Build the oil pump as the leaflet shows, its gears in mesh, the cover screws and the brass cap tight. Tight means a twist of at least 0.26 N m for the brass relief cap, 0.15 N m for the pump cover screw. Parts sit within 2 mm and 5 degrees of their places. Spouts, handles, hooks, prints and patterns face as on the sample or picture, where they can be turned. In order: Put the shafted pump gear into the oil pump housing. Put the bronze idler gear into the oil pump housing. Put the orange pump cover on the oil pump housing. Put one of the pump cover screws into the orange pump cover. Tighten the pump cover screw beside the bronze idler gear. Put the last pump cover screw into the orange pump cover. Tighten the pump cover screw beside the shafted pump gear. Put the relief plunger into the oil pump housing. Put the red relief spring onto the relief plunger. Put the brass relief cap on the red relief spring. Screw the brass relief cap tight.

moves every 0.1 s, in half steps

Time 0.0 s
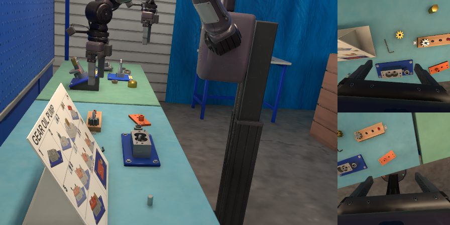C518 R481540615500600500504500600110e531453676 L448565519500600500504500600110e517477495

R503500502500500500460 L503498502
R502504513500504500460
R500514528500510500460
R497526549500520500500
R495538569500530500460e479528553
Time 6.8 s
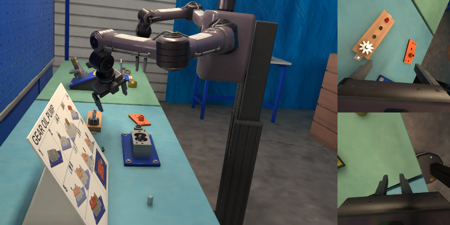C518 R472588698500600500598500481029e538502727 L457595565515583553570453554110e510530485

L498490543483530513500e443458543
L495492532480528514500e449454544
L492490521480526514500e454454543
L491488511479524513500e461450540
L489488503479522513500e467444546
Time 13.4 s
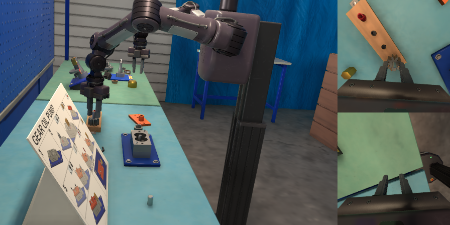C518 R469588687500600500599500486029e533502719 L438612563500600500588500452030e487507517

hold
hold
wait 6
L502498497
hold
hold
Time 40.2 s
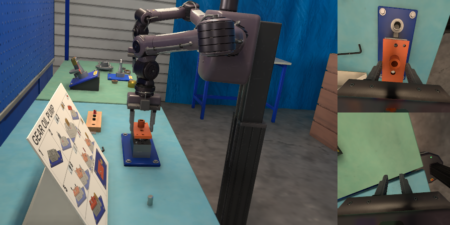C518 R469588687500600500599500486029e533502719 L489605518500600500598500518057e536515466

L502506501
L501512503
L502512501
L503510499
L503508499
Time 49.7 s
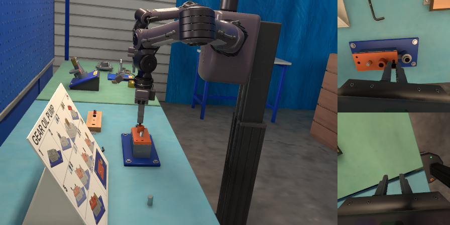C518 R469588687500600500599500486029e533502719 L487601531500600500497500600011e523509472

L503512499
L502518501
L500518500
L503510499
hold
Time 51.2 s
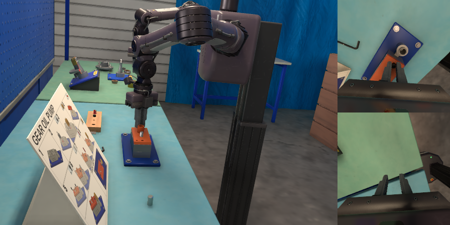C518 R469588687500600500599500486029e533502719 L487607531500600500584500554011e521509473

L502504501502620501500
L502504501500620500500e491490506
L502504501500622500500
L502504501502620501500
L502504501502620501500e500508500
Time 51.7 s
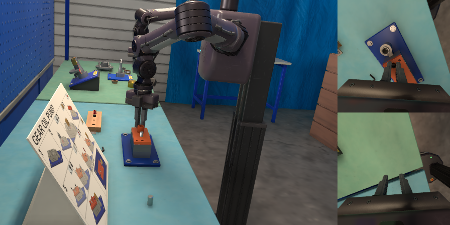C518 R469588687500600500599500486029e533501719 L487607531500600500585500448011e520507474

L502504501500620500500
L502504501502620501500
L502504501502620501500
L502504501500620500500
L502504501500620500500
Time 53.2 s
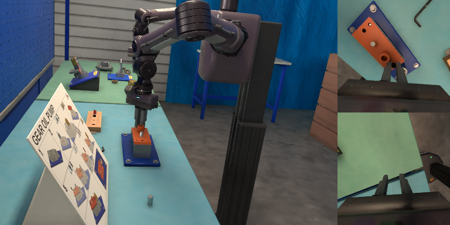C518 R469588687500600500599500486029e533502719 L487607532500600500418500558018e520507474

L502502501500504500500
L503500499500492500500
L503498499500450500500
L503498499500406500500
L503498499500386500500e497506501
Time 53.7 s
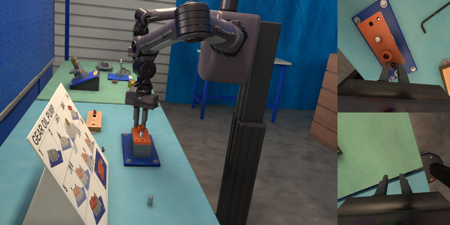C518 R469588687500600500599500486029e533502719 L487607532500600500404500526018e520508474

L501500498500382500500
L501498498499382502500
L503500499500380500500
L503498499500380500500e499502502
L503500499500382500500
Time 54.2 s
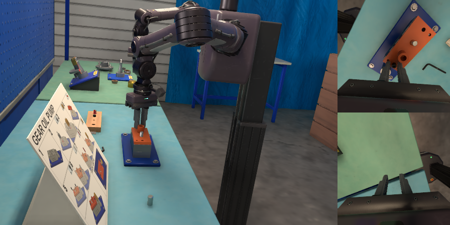C518 R469588687500600500599500486029e533502719 L487607532500600500435500424018e521510473

L503498499500382500500
L503498499500382500500
L501500498500382500500e496504502
L501500498500382500500
L503498499500382500500
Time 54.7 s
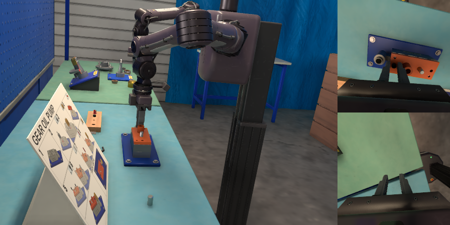C518 R469588687500600500599500486029e533502719 L487607532500600500539500408018e522512472

L503498499500380500500e495504504
L502498501500380500500
L503500499500382500500
L501500498500382500500
L501500498500382500500e495500504
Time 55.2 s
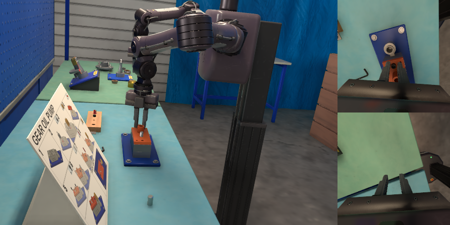C518 R469588687500600500599500486029e533501719 L487607532500600500600500495018e522514472

L501498498500380500500
L503498499500382500500
L503500499500382500500
L503500499500380500500
L503498499500380500500e496502502
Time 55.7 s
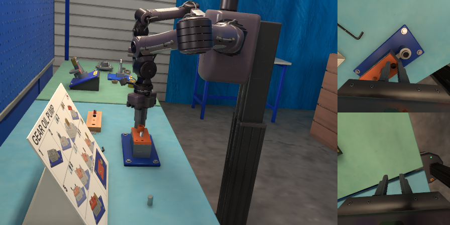C518 R469588687500600500599500486029e533502719 L487607532500600500548500588018e522516472

L503498499500390500482
L502498501500432500500
L503500499500476500500
L501500498
hold
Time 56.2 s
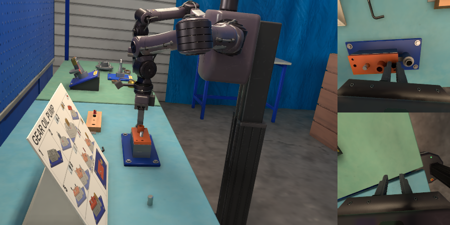C518 R469588687500600500599500486029e533502719 L487607531500600499496501600011e522516472

hold
L502500501503508499500
L502500501503550499500
L502500501502594501500e499492502
L502500501502614501500
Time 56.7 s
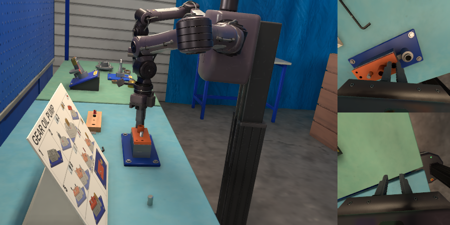C518 R469588687500600500599500486029e533502719 L487607531500600500533500595011e522515472

L502500501500618500500
L502500501500618500500
L502500501500618500500e496494502
L502500501500618500500
L502500501500618500500e496492502
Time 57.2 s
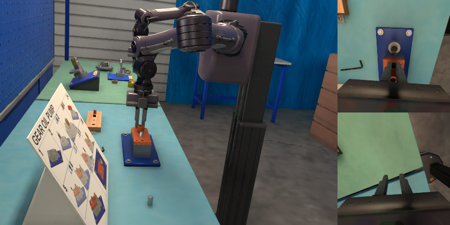C518 R469588687500600500599500486029e533502719 L487607531500600500599500512011e522514472

L502500501500618500500
L502500501500620500500e495490504
L502500501500620500500
L502500501500618500500
L502500501500618500500e495492504
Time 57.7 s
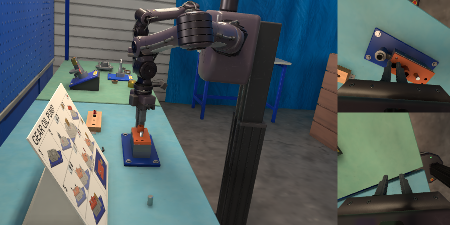C518 R469588687500600500599500486029e533502719 L487607531500600500545500411011e522512472

L502500501498618499500
L502500501498618499500
L502500501500618500500e495492504
L502500501500620500500
L502500501500620500500
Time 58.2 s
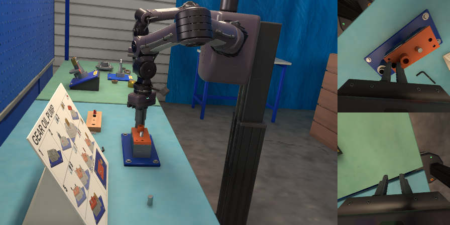C518 R469588687500600500599500486029e533502719 L487607531500600500439500421011e521510473

L502500501500618500500e492490505
L502500501500618500500
L502500501500618500500
L502500501500618500500e494492506
L502500501500618500500
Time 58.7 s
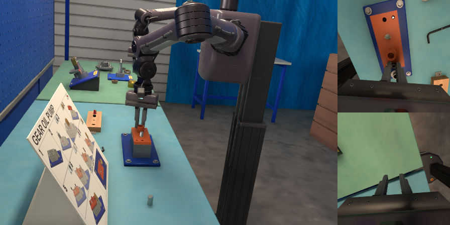C518 R469588687500600500599500486029e533501719 L487607531500600500402500520011e520508473

L502500501500610500510
L502500501500570500507
hold
L502500501500504500500
hold
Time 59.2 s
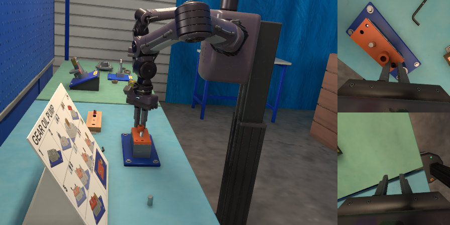C518 R469588687500600500599500486029e533501719 L487607532499600500419500559018e520507474

hold
hold
hold
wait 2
L502500497
hold
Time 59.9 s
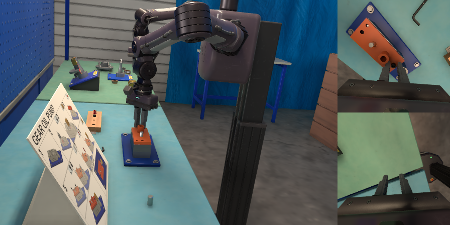C518 R469588687500600500599500486029e533501719 L487607531500600500419500559018e520507474

hold
L503498499
hold
L503498499500492500500
L503500499500450500500e495498504
L503500499500406500500
L501498498500386500500
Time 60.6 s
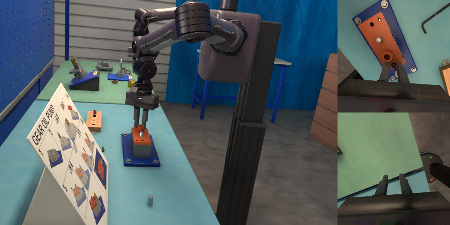C518 R469588687500600500599500486029e533501719 L487607531500600500407500536018e520508474

L501498498500382500500e502508497
L502500501502382501500
L502500501500382500500e499506497
L503498499500382500500
L503500499500380500500
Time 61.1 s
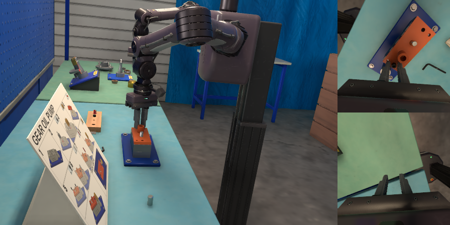C518 R469588687500600500599500486029e533502719 L487607531500600500434500425018e521510473

L503500499500380500500e496504502
L501498498500382500500
L500498500500382500500
L503500499500380500500
L503500499500380500500e495502504
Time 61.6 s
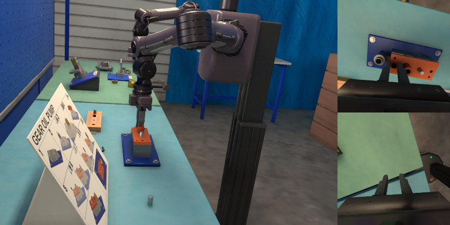C518 R469588687500600500599500486029e533502719 L487607531500600500540500408018e522513472

L503500499500382500500
L501498498500382500500
L501498498500382500500
L501498498500382500500e495500504
L503500499500382500500
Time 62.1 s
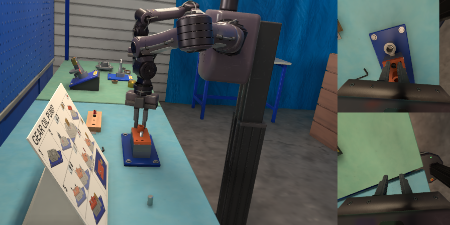C518 R469588687500600500599500486029e533501719 L487607531500600500600500496018e522514472

L502500501500382500500
L503500499500380500500
L503498499500380500500
L503498499500382500500e495500504
L501500498500382500500
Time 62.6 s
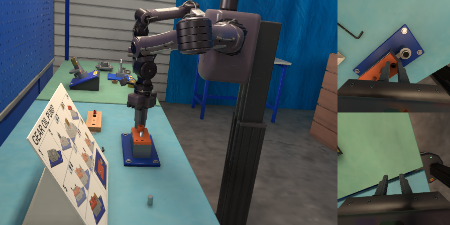C518 R469588687500600500599500486029e533501719 L487607531500600500547500588018e522515472

L501498498500390500482
L503500499500432500500
L503500499500476500500
hold
hold
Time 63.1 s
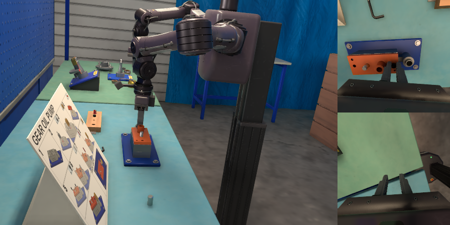C518 R469588687500600500599500486029e533501719 L487607531500600500496500600012e522516472

hold
L503498499502508501500
L503498499500550500500
L503498499500594500500e495490504
L503498499500614500500
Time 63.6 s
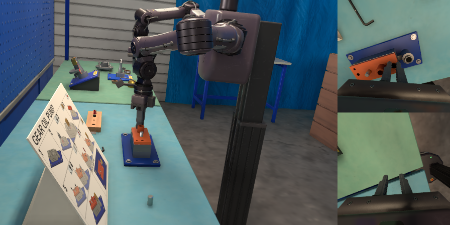C518 R469588687500600500599500486029e533502719 L487607531500600500532500595012e522516472

L503498499500618500500
L503498499500618500500
L503498499500618500500e495490504
L503498499500618500500
L503498499500620500500
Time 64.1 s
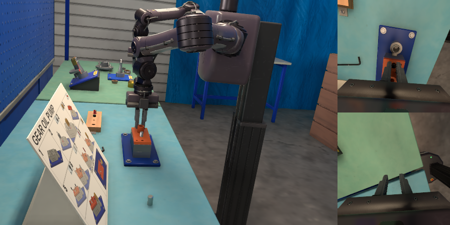C518 R469588687500600500599500486029e533502719 L487607531500600500599500513012e522514472

L503498499500620500500e495492504
L503498499500618500500
L503498499500618500500
L503498499500618500500e491490506
L503498499500618500500
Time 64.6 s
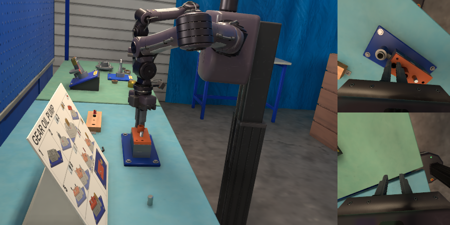C518 R469588687500600500599500486029e533502719 L487607531500600500555500416012e522512472

L503498499500620500500
L503498499500620500500
L503498499500618500500e494490506
L503498499500618500500
L503498499500618500500
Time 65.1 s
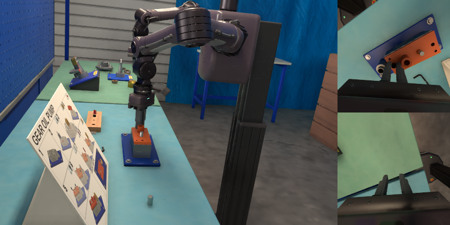C518 R469588687500600500599500486029e533502719 L487607531500600500448500414012e521510473

L503498499500618500500e495490504
L503498499500618500500
L503498499500620500500
L503498499500618500500e495488504
L503498499500618500500
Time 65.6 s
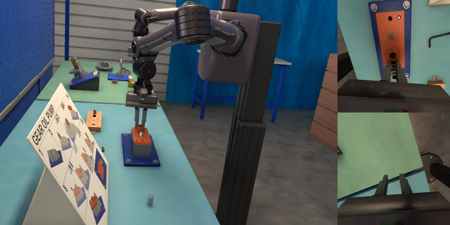C518 R469588687500600500599500486029e533502719 L487608531500600500400500498012e521508473

L503498499500610500510
L503498499500570500507
hold
hold
hold
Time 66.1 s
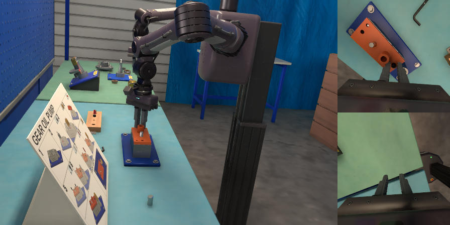C518 R469588687500600500599500486029e533502719 L487608531500600500419500559019e520508474

hold
L501500498502492501500e498494503
L501500498502450501500
L501500498500406500500
L503500499500386500500
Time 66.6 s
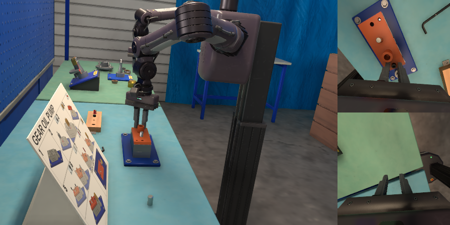C518 R469588687500600500599500486029e533502719 L487608531500600500407500536019e521508473

L503498499500382500500e496506502
L503498499500382500500
L503500499500382500500
L502500501500380500500
L501498498500380500500e499502502
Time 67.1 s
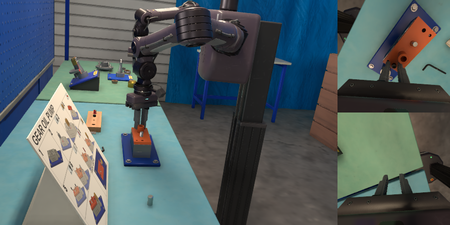C518 R469588687500600500599500486029e533501719 L487608532500600500435500424019e521511473

L501498498500382500500
L503498499500382500500
L503500499500382500500
L503500499500382500500e497504501
L503500499500380500500
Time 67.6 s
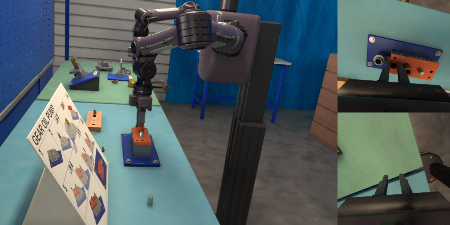C518 R469588687500600500599500486029e533502719 L487608531500600500529500404019e522512472

L500498500499380502500
L501500498500382500500e495502504
L503498499500382500500
L503498499500382500500
L503500499500382500500
